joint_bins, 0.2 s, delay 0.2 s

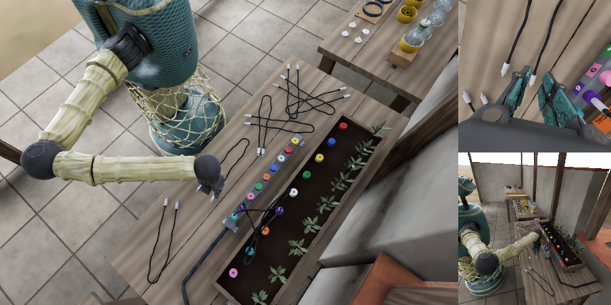R joints 121 68 56 112 98 82 -58, 660 -422 68, 0 0 -100, 99 12 0, 26. Torso joints 523. Camera 931 -605 1100, -28 30 -91, 81 59 -5

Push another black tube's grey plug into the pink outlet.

125 127 126 128 125 123 129 59 128
